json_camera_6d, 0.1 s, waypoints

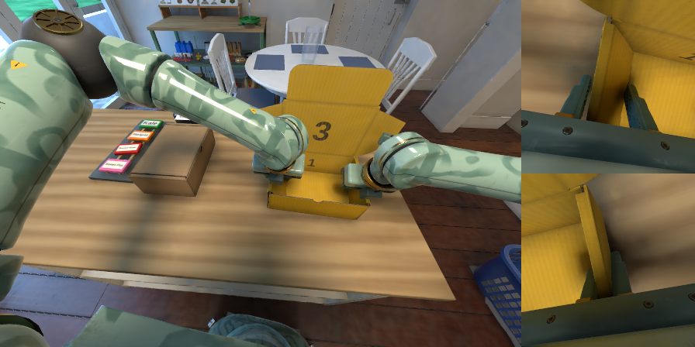R 252 39 484, 6 29 96, 99 11 -10, 9. L 48 5 489, 8 27 96, 99 12 -11, 45. Base. Camera 420, 0 -63 -77
{"right": {"position": [0.252, 0.039, 0.484], "rotation": [0.137, -0.951, 0.277, 0.989, 0.114, -0.099], "gripper": 0.009}, "left": {"position": [0.048, 0.005, 0.489], "rotation": [0.148, -0.955, 0.259, 0.986, 0.122, -0.113], "gripper": 0.045}, "base": [0.000, 0.000, 0.000]}

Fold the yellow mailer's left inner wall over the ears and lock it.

{"right": {"position": [0.253, 0.041, 0.487], "rotation": [0.128, -0.957, 0.259, 0.990, 0.106, -0.095], "gripper": 0.009}, "left": {"position": [0.040, 0.008, 0.495], "rotation": [0.151, -0.953, 0.262, 0.985, 0.125, -0.116], "gripper": 0.021}, "base": [0.000, 0.000, 0.000]}
